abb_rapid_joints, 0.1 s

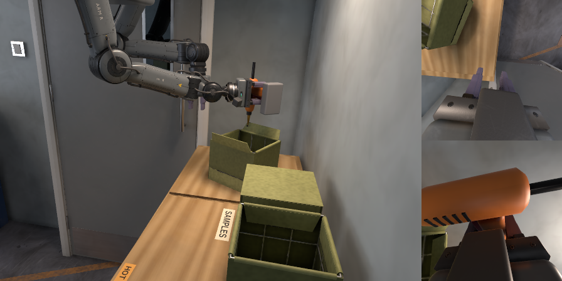R joints 3 -6 -51 73 34 9 -85, 520 113 317, 95 31 0, 0 0 100, 48. L joints -33 -9 4 126 -44 -92 -58, 237 179 229, 3 -6 -100, -100 6 -3, 40. Torso joints 781. Base. Camera 538 -974 506, -19 92 -33, 97 22 5
T_ROB_R: MoveAbsJ [3.4,-5.7,-51.3,73.2,34.1,9.1,-84.9], vmax, fine, tool0;
T_ROB_R: g_MoveTo 47.7;
T_ROB_L: MoveAbsJ [-32.6,-9.2,4.4,126.4,-44.0,-92.5,-58.1], vmax, fine, tool0;
T_ROB_L: g_MoveTo 39.7;
Set_torso [781.4];
Set_base [0.0,0.0,0.0];

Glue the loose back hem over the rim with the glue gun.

T_ROB_R: MoveAbsJ [4.8,-5.2,-50.3,72.7,33.0,8.4,-83.9], vmax, fine, tool0;
T_ROB_R: g_MoveTo 44.7;
T_ROB_L: MoveAbsJ [-33.6,-7.7,3.3,126.9,-40.9,-90.4,-50.5], vmax, fine, tool0;
